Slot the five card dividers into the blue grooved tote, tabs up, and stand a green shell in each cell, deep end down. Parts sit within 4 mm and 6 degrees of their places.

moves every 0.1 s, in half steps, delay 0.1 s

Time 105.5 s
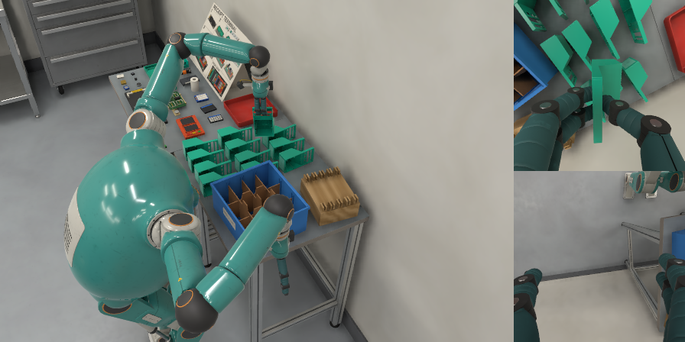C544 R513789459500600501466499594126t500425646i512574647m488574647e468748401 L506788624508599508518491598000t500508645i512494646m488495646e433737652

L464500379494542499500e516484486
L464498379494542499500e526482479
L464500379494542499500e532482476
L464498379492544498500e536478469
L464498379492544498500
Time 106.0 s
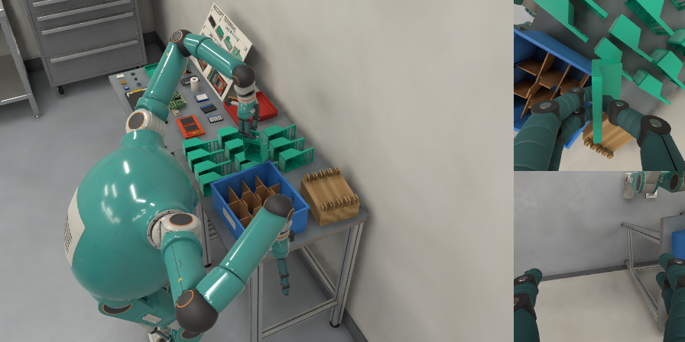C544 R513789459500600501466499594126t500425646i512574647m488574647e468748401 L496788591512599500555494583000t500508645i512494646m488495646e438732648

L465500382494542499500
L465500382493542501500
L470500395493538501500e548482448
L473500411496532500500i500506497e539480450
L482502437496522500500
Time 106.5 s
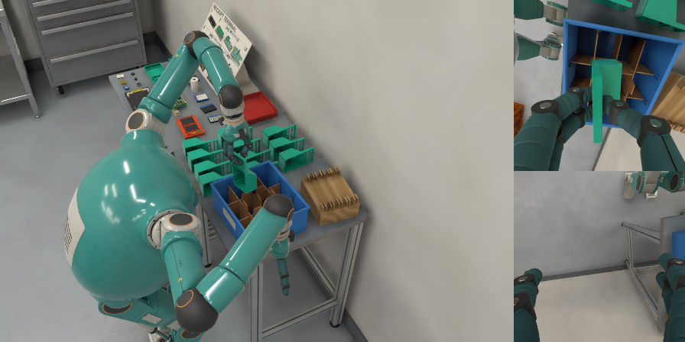C544 R513789459500600501466499594126t500425646i512574647m488574647e468748401 L486788559510599490583497556000t500508645i512494646m488495646e452727635

L490502462496514500500
L496504485
hold
hold
L500500500
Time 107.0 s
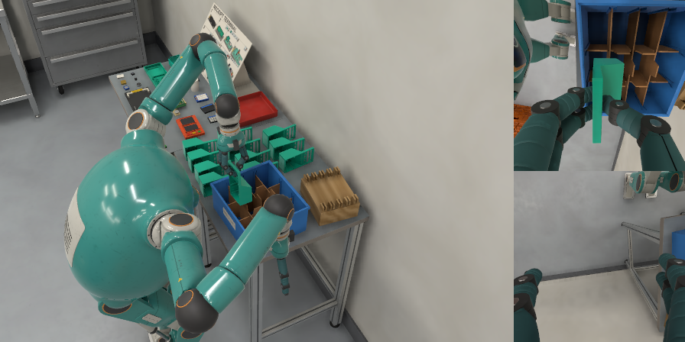C544 R513789459500600501466499594126t500425646i512574647m488574647e468748401 L484789550509599487589498546000t500508645i512494646m488495646e456725629

hold
hold
L500500500498500504500
L501500498494502508500
L503498499491502513500
L504498500489502517500
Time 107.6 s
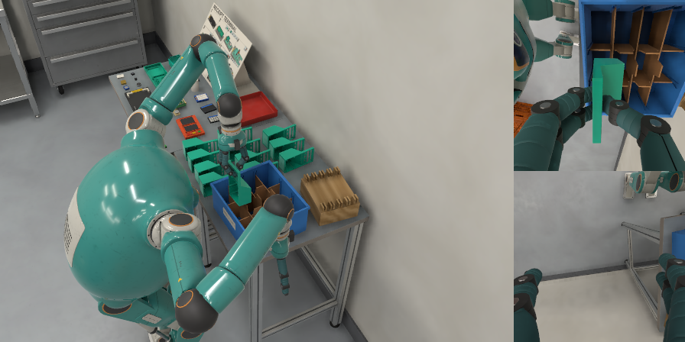C544 R513789459500600501466499594126t500425646i512574647m488574647e468748401 L484789549505599484589503545000t500507645i512494646m488495646e457727630

L503498499490504515500
L503500499493502510500
hold
L500500500499500502500
hold
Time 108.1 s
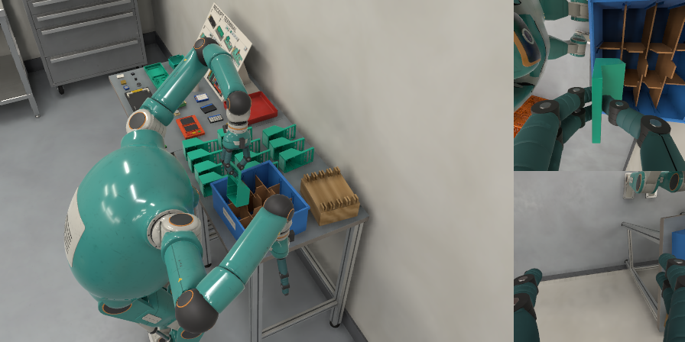C544 R513789459500600501466499594126t500425646i512574647m488574647e468748401 L484789549495597478589514544000t500507645i512495646m488495646e459731632

hold
L500512500499500502500
L498526499498500504500e504506502
L499534502
L499530502
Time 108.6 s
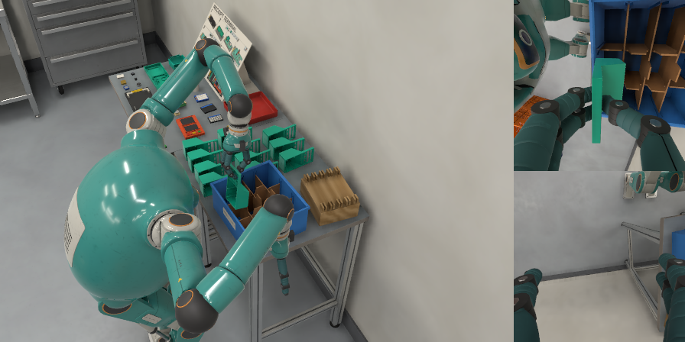C544 R513789459500600501466499594126t500425646i512574647m488574647e468748401 L484793549493597477589516543000t500507645i512495646m488495646e459732633

L503524504
L507514504
L504510502502500496500
L495512497504498491500
L485520490507496486500i500504499m500506498
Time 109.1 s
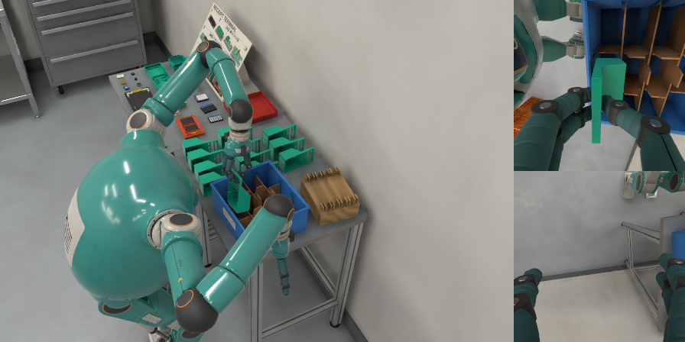C544 R513789459500600501466499594126t500425646i512574647m488574647e468748401 L484798550495597478589515543000t500507645i512495646m488495646e461734633

L478524487511496483500
L479522487511496483500
L484518492509498487500e498472477
L487512500504500491500e495482488
L493508505502500496500
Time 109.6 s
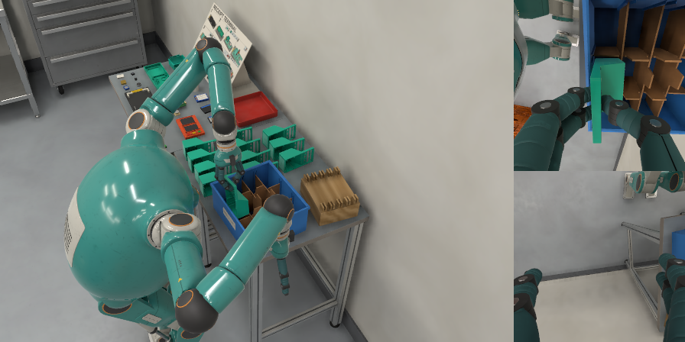C544 R513789459500600501466499594126t500425646i512574647m488574647e468748401 L480803547509599486589499546000t500507645i512494646m488496646e461729628

L500510500504500504500
L509516491508500511500
L516528486509500513500
L518536487508500515500
L515542488509500513500
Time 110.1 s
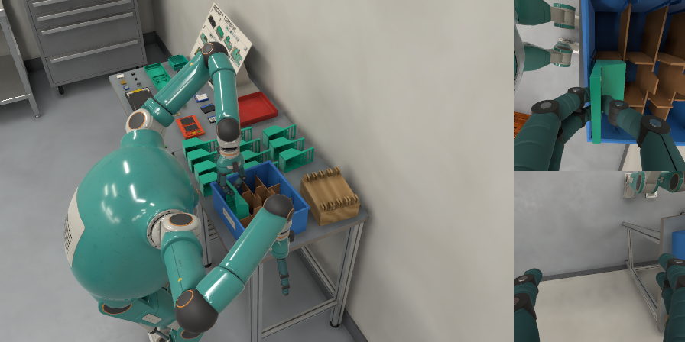C544 R513789459500600501466499594126t500425646i512574647m488574647e468748401 L481809546502600492589502546000t500507645i512494646m488496646e465730623

L510546489509500509500
L505546494e523516476
L501544498e515516488
L499536502e510514494
L499526502500500500500
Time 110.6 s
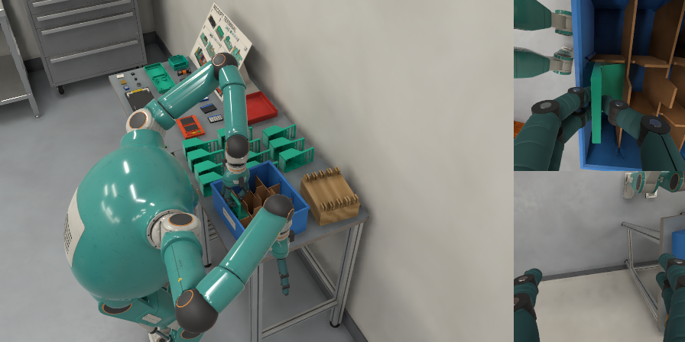C544 R513789459500600501466499594126t500425646i512574647m488574647e468748401 L483821544496600497588505546000t500507645i512494646m488495646e473736616

L500514500
L501508498
hold
L500500500
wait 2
L502500501t500497499i500503499m500503499
